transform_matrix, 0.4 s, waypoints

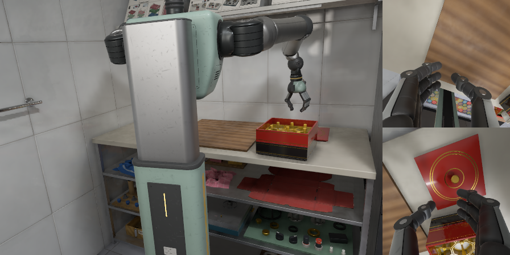R 657 -429 150, 2 -7 -100, -40 -91 6, 42, tips 0 -31 145, 23 29 146, 0 29 146, -23 29 146. L 565 168 196, 1 0 -100, 16 -99 0, 19, tips 0 19 145, 23 -18 146, 0 -18 146, -23 -18 147. Base. Camera -912 -361 495, 91 31 -27, 30 -95 -7
right matrix: 0.916 -0.400 0.023 0.657 -0.398 -0.915 -0.071 -0.429 0.050 0.056 -0.997 0.150; gripper: 0.042; thumb: 0.000 -0.031 0.145; index: 0.023 0.029 0.146; middle: 0.000 0.029 0.146; ring: -0.023 0.029 0.146
left matrix: 0.987 0.157 0.008 0.565 0.157 -0.988 0.001 0.168 0.008 0.000 -1.000 0.196; gripper: 0.019; thumb: 0.000 0.019 0.145; index: 0.023 -0.018 0.146; middle: 0.000 -0.018 0.146; ring: -0.023 -0.018 0.147
base: 0.000 0.000 0.000

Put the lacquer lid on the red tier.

right matrix: 0.873 -0.487 0.031 0.662 -0.483 -0.872 -0.080 -0.473 0.066 0.055 -0.996 0.096; gripper: 0.043; thumb: 0.000 -0.030 0.145
left matrix: 0.988 0.157 0.007 0.565 0.157 -0.988 0.000 0.169 0.007 0.001 -1.000 0.195; ring: -0.023 -0.018 0.146
